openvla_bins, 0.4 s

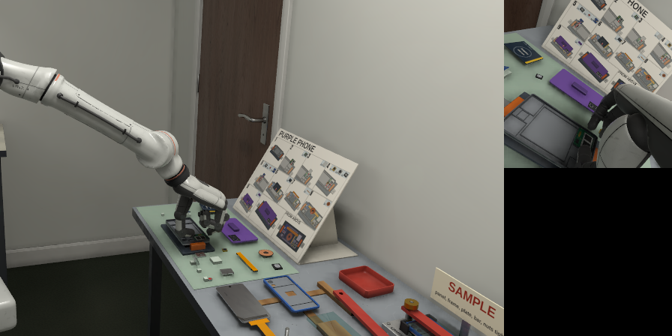R -137 185 1432, -8 95 30, 90 -6 44, 18, tips 25 39 154, 24 93 157, 9 62 98, -14 57 85, -31 58 78. Base. Camera 1395, 8 -96 -28

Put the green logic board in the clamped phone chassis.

133 123 117 128 128 128 32 128 128 128 128 128 128 128 127 131 128 128 132 129 125 132 128 128 128
